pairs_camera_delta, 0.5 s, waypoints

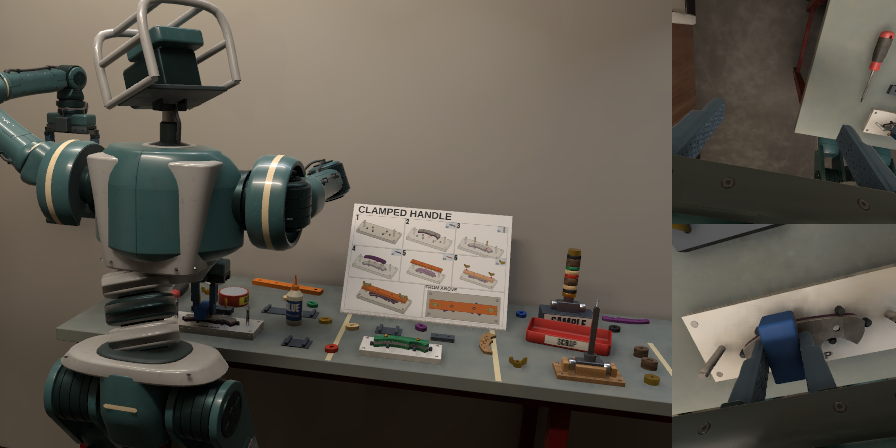R -310 199 1577, -5 97 22, 98 9 -17, 30. L -670 -159 1700, -5 98 21, 98 9 -20, 110. Base. Camera 1388, 5 -98 -21

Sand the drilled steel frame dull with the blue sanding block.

R: position x=+16 y=+4 z=-2 rotation rx=-0.3 ry=+0.1 rz=-0.8 grip=-9 | L: position x=+0 y=+0 z=+0 rotation rx=+0.0 ry=+0.0 rz=-0.1 | base forward=+0 left=+0 turn_left=+0.0
